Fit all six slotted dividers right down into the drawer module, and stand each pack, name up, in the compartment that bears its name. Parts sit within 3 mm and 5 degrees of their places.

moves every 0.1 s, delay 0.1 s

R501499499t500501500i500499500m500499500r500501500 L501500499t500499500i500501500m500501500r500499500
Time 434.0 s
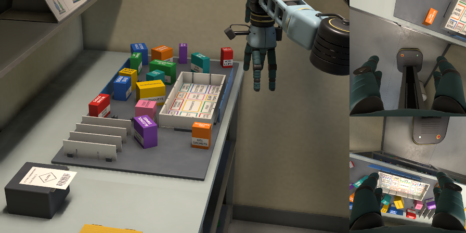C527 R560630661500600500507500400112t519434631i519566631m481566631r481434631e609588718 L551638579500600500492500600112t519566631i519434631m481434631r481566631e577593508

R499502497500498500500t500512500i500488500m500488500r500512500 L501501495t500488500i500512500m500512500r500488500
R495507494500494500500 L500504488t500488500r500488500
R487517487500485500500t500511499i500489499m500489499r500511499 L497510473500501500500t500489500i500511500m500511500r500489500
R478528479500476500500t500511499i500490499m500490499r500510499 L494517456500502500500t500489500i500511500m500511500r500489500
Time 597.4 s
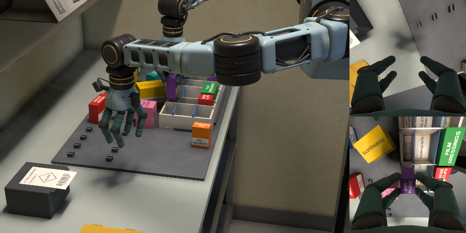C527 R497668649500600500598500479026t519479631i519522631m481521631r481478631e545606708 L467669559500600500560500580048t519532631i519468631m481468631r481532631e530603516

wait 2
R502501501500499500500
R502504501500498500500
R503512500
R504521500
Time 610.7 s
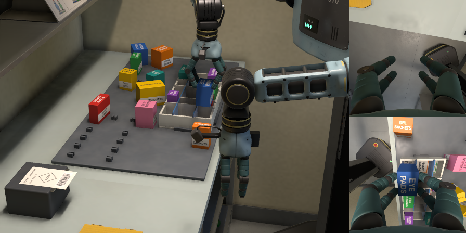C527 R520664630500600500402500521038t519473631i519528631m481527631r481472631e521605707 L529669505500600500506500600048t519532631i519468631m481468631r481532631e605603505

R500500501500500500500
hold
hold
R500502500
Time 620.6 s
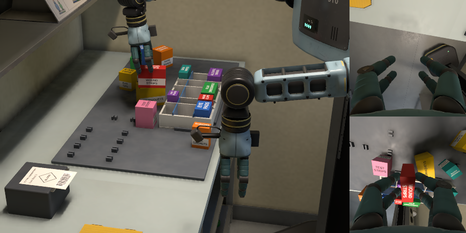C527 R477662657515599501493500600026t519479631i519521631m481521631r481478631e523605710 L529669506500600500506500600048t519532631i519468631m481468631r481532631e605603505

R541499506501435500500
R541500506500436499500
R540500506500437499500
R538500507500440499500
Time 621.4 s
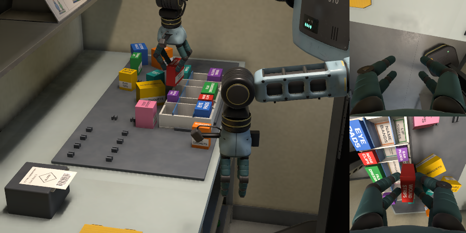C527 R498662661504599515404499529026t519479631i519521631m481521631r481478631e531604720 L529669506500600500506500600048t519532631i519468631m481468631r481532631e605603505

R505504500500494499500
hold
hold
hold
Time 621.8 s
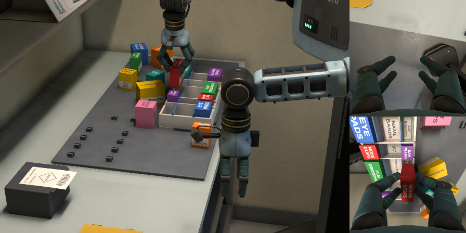C527 R499663661504599516402500521026t519479631i519521631m481521631r481478631e532604721 L529669506500600500506500600048t519532631i519468631m481468631r481532631e605603505

hold
R500504500
R500508499500499500500
R500513499
R501516499e497500498
R502521499500499501500
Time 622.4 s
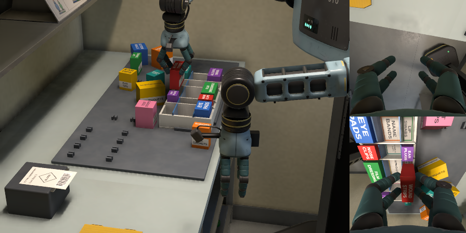C527 R499665661504599516402501520026t519479631i519521631m481521631r481478631e532605720 L529669506500600500506500600048t519532631i519468631m481468631r481532631e605603505

R504526499
R503530500500500500500
R501531500499500499500
R500528500
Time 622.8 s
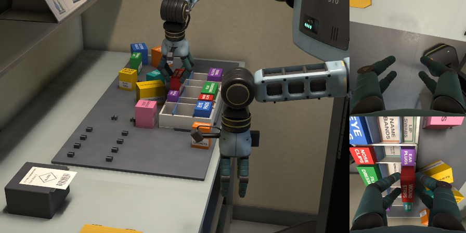C527 R500673661503599516402500520026t519479631i519521631m481521631r481478631e531605720 L529669506500600500506500600048t519532631i519468631m481468631r481532631e605603505

R500524500
R501517500500500500500
R501512500
hold
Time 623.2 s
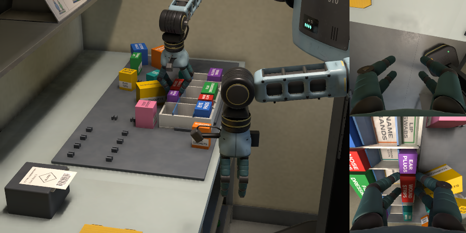C527 R500681661505599515402501520026t519479631i519521631m481521631r481478631e530607718 L529669506500600500506500600048t519532631i519468631m481468631r481532631e605603505

R501503500
hold
hold
Rt500504499i500494499m500495499r500506498
R501498500t500501500i500498500m500498500r500502500
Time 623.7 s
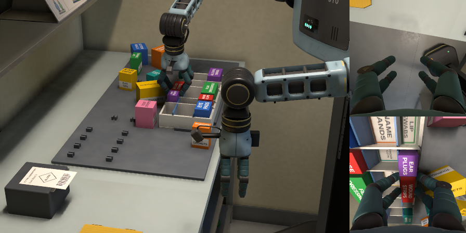C527 R499682661504599516402501520026t519479631i519522631m481521631r481479631e530608718 L529669506500600500506500600048t519532631i519468631m481468631r481532631e605603505

R501492500t500499500i500501500m500501500r500499500
R500484501t500497500i500503500m500503500r500496500
R498476504499502500500t500495500i500505500m500505500r500495500
R493472510498505501500t500495500
R483476521496512501500r500498500
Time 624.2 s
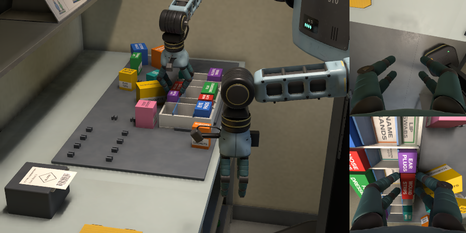C527 R499679661504599515402501520032t519476632i519525632m481524631r481475631e531607719 L529669506500600500506500600048t519532631i519468631m481468631r481532631e605603505

R472483533494520502500t500499500i500500499
R460490545492527503500
R453494553491532505500
R449495559491535507500
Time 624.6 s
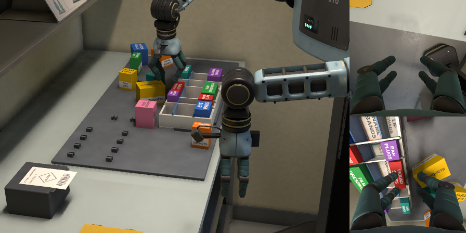C527 R492673668505599509407502536037t519473632i519526631m481527631r481473631e535604723 L529669505500600500506500600048t519532631i519468631m481468631r481532631e605603505

R447495561491536508500
R447495561492537509500
R447495561493536510500
R449495558494535510500
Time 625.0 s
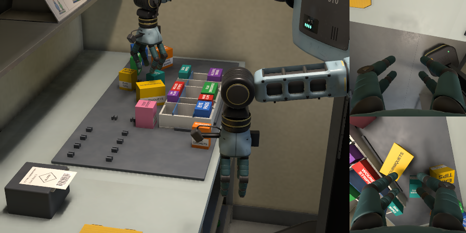C527 R476672685500600498426501567037t519473632i519526631m481527631r481473631e540603727 L529669506500600500506500600048t519532631i519468631m481468631r481532631e605603505

R453496554495533510500
R462496543497526509500
R473497531498519507500
R485498518499511505500
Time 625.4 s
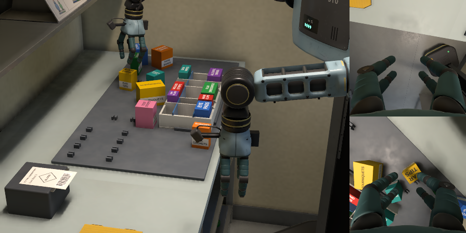C527 R460671702490599493453501588037t519473632i519526631m481527631r481473631e539603727 L529669506500600500506500600048t519532631i519468631m481468631r481532631e605603505

R493499509500506503500
hold
hold
hold
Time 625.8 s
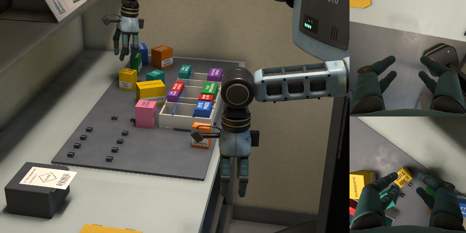C527 R456670706485599494462500592037t519473632i519526631m481527631r481473631e539604726 L529669506500600500506500600048t519532631i519468631m481468631r481532631e605603505

hold
B498497495
B491487480
B481475462
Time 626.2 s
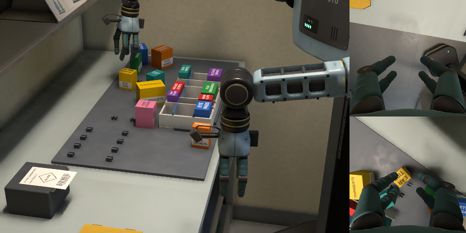C527 R457670708485599494463500593037t519473632i519526631m481527631r481473631e539604727 L528669507500600500507500600048t519532631i519468631m481468631r481532631e604603505

B474467449
B474466448
B479473458
B489485478
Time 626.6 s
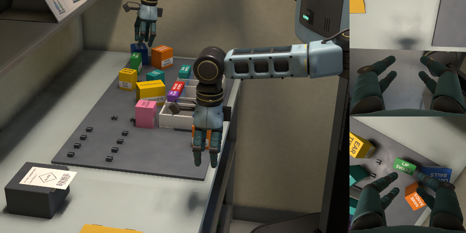C527 R473671748484599496476500597037t519473632i519526631m481527631r481473631e555603751 L516668539500600499520501598048t519532631i519468631m481468631r481532631e592603523

hold
hold
hold
hold
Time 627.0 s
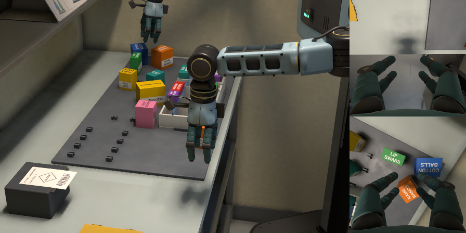C527 R475670751484599497478499597037t519473632i519526631m481527631r481473631e560604758 L514670541500600500522500597048t519532631i519468631m481468631r481532631e589603529

hold
hold
hold
hold
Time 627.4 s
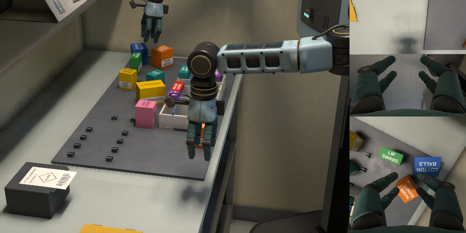C527 R476671753484599496478500598037t519473632i519526631m481527631r481473631e561604758 L514669543500600499523501597048t519533631i519468631m481468631r481532631e589603529

hold
hold
hold
hold
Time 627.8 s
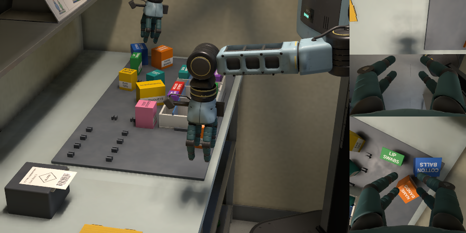C527 R476670752484599497478500598037t519473632i519526631m481527631r481473631e560604758 L514669542500600500523500597048t519533631i519468631m481468631r481532631e589603529

hold
R497500504t500498500i500503501m500503500r500497500
R493502512t500486500i500515501m500515500r500485500
R485505524t500480499i500520500m500520499r500480499
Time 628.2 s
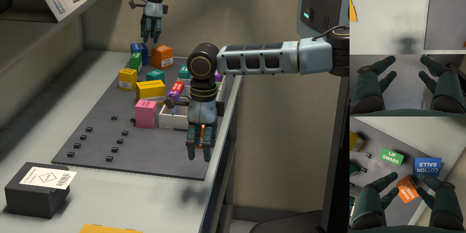C527 R475671753484599497478500598040t519472632i519528631m481528631r481472631e560604758 L514669542500600500522500597048t519533631i519468631m481468631r481532631e589603529

R479507533t500484499m500516499r500484499
R478507533
R482505527m500504500r500496500
R489503517i500502500
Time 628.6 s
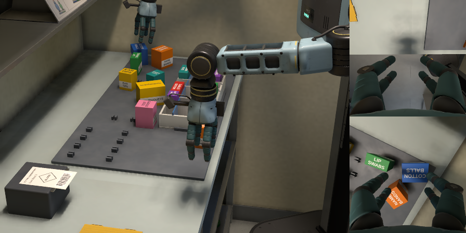C527 R469673762485599496478501598076t519453631i519545631m481546631r481454631e554606754 L514669542500600500523500597048t519533631i519468631m481468631r481532631e589603529

hold
hold
hold
hold
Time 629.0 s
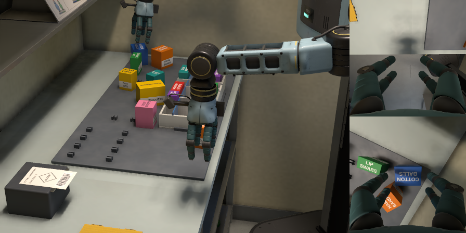C527 R467674765484599496478500598077t519453631i519547631m481547631r481453631e550607751 L514669542500600500523500597048t519533631i519468631m481468631r481532631e589603529

hold
R501509499
R501519499
R501525499
R501525499
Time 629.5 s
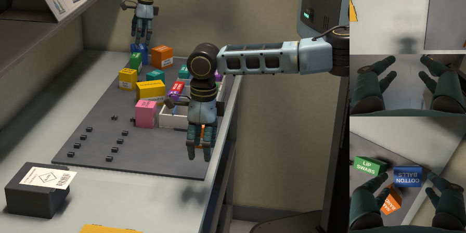C527 R467677765484599497478500598077t519453631i519547631m481547631r481453631e550608750 L514669542500600500523500597048t519532631i519468631m481468631r481532631e589603529

R501519499
R502514500
hold
hold
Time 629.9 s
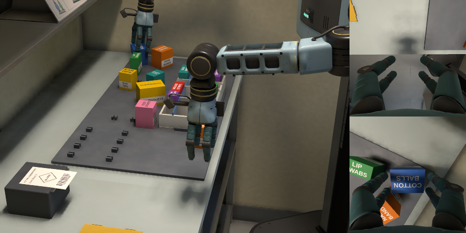C527 R467683765484599497478500598077t519453631i519547631m481547631r481453631e548611749 L514669542500600500523500597048t519533631i519468631m481468631r481532631e589603529

hold
hold
R501499499
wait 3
Rt500506500i500495500m500495500r500505500
R501500499
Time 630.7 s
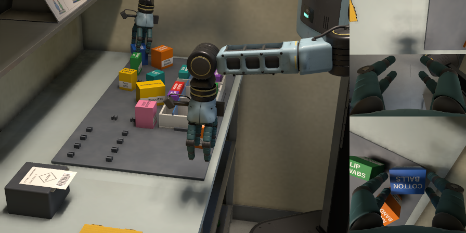C527 R467684765484599497478500598077t519453631i519547631m481547631r481453631e548611749 L514669542500600500523500597048t519533631i519468631m481468631r481532631e589603529

Rt500505500m500495500r500505500
Rt500501500i500500499m500495500r500505500
Ri500499500m500499500r500501500
R502497500t500505500i500493500m500494500r500506500
R502490500t500506500i500491500m500492500r500507500
R502479499500501500500i500492500
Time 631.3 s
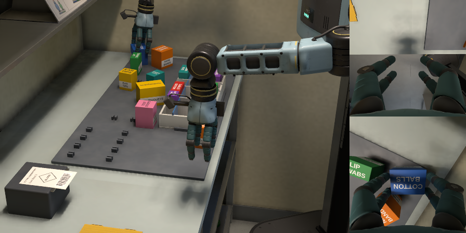C527 R467684765484599497478500598069t519458631i519544631m481543631r481457631e548611749 L514669542500600500523500597048t519533631i519468631m481468631r481532631e589603529

R503461496500504500500r500507500
R506446492500510500500
R513442485500522500500
R520448477500535500500
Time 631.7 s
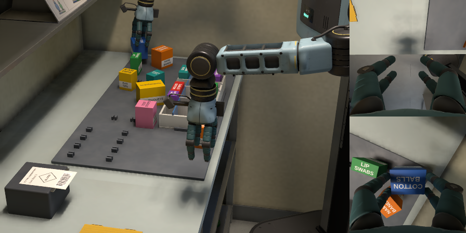C527 R467675764484599497481500598068t519459631i519543631m481543631r481458631e550608751 L514669542500600500523500597048t519532631i519468631m481468631r481532631e589603529

R526464468500548500500
R530479461500557500500
R532490457499562500500
R533496456499565500500
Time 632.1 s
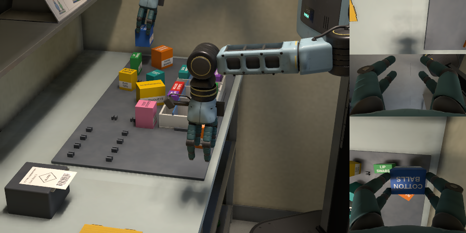C527 R473662757484599504523499597068t519459631i519543631m481543631r481458631e559603757 L514669542500600500522500597048t519533631i519468631m481468631r481532631e589603529

R534499455499566500500
R534500455499566500500
R534500455499567500500
R533499456499567499500
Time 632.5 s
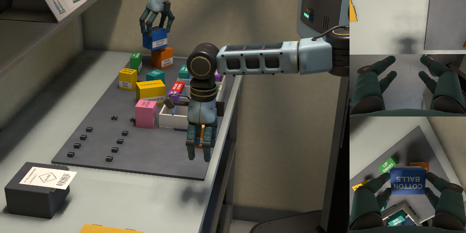C527 R483662744490599513579500562068t519459631i519543631m481543631r481458631e562602759 L514669542500600500522500597048t519533631i519468631m481468631r481532631e589603529

R533500456499567499500
R533500456499566499500
R533500456500566499500
R534500456500566499500
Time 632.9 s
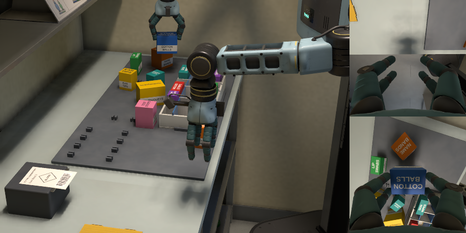C527 R493662731500599516600501497068t519459631i519543631m481543631r481458631e561603758 L514669542500600500523500597048t519533631i519468631m481468631r481532631e589603529

R534500456499567499500
R534500457499567499500
R534500457499567499500
R534500457499566499500e497498499
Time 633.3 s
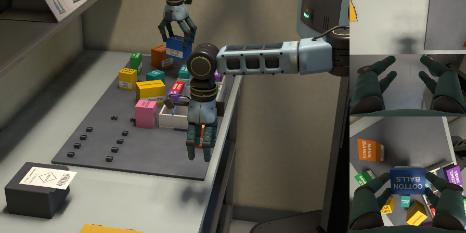C527 R503662718509599512576501434068t519459631i519543631m481543631r481458631e559603757 L514669542500600500523500597048t519532631i519468631m481468631r481532631e589603529

R533500458499565499500
R532500459499562499500
R528501465499553499500
R522502472499542499500
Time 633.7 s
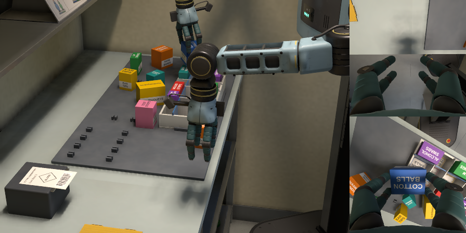C527 R513662706515599504518501402068t519459631i519543631m481543631r481458631e560603757 L514669542500600500523500597048t519533631i519468631m481468631r481532631e589602529

R515503482499528499500
R509505490
hold
hold
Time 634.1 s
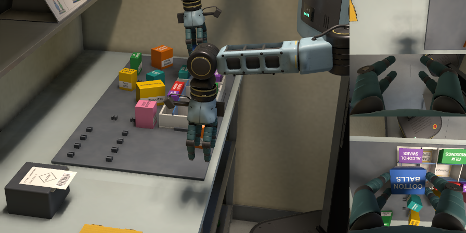C527 R518663699515599498481501402068t519459631i519543631m481543631r481458631e560603758 L514669542500600500523500597048t519532631i519468631m481468631r481532631e589602529

hold
hold
R501504499
R502508499
R502513499
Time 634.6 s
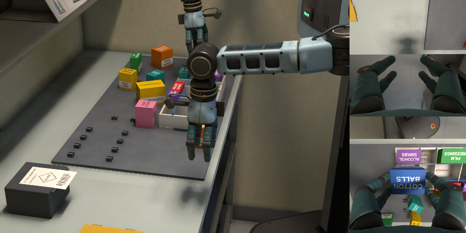C527 R519663698516599497479500402068t519459631i519543631m481543631r481458631e560603758 L514669542500600500523500597048t519532631i519468631m481468631r481532631e589602529

R502517499
R501522498
R500526498
R500529498499500500500
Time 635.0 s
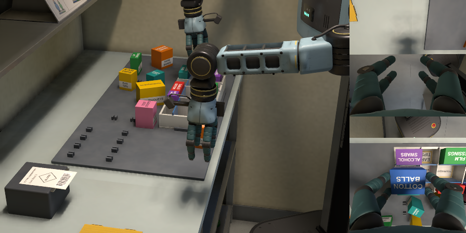C527 R519668698516599497479500402068t519459631i519543631m481543631r481458631e560604757 L514669542500600500523500597048t519533631i519468631m481468631r481532631e589602529

R500530500
R501528501499500499500
R501524501
R501518500
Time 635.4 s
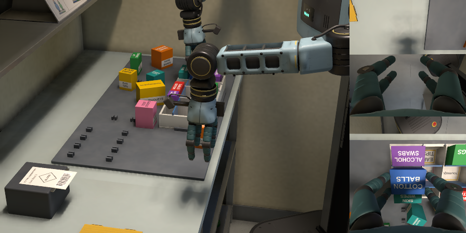C527 R519677698516599496479500402068t519459631i519543631m481543631r481458631e558606757 L514669542500600500523500597048t519533631i519468631m481468631r481532631e589602529

R501512500
R501507500
hold
hold
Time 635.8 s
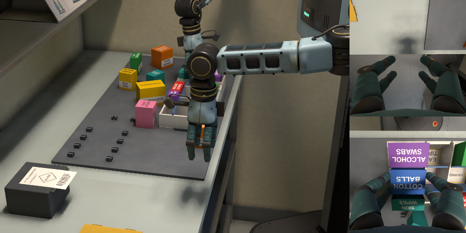C527 R519683698517598496479500402068t519459631i519543631m481543631r481458631e557607756 L514669542500600500523500597048t519533631i519468631m481468631r481532631e589602529

hold
R501499500t500502500i500496500m500497500r500503500
R501498500t500501500i500501500m500501500r500499500
R501492500t500498500i500502500m500502500r500498500
R500484500t500496500i500504500m500504500r500496500
R496476500500500501500t500494500i500505500m500505500r500495500
